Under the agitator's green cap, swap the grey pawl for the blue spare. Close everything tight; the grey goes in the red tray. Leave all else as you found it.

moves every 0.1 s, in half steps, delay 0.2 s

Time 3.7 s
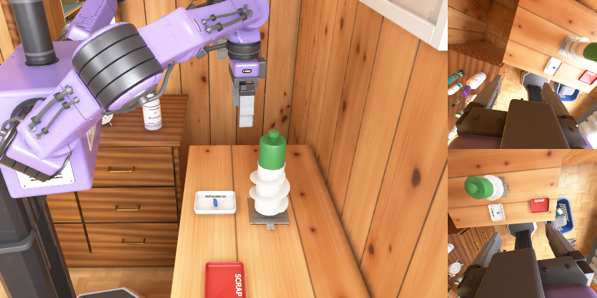C531 R509593437500600500497500400094e464541364 L497595548500600500519500402086e417544568

R499500420500618500500 L573548361500500500494e596496426
R500500448500582500500 L574552355e599500415
R500500472 L576552353500500498494e600508405
L578552351498500498500e598516397
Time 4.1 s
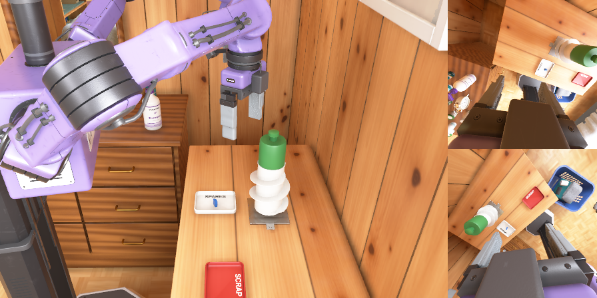C531 R509594423500600500434500425094e459543355 L507601529499600501519501402074e432542557

L578552349498500498494e595526390
L578550349e590538382
L576552349498500498494e584550377
L570554358e576560375
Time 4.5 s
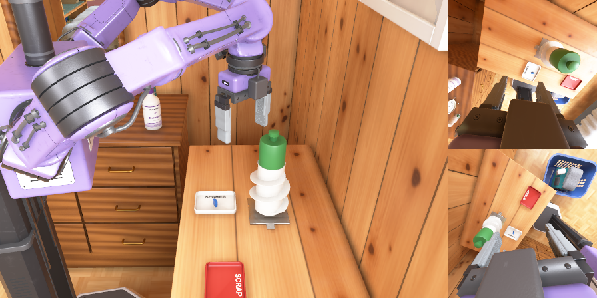C531 R509594421500600500425500434094e458543354 L519609506499600500519501402062e447545541

L564560372e564568382
L548568406
L531578439
L516576471
